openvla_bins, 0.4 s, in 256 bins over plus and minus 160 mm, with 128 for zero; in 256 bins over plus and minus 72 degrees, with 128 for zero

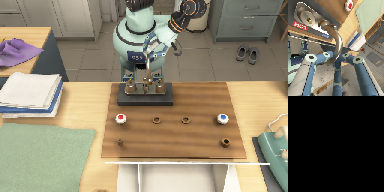R 14 -171 1056, -63 54 57, -78 -40 -49, 10, tips 0 -17 146, 5 9 142, -6 10 142. Base. Camera 1738, -3 -68 -73

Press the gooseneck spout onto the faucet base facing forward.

121 122 137 128 130 134 42 128 128 128 128 128 128 128 128 128 128 128 128
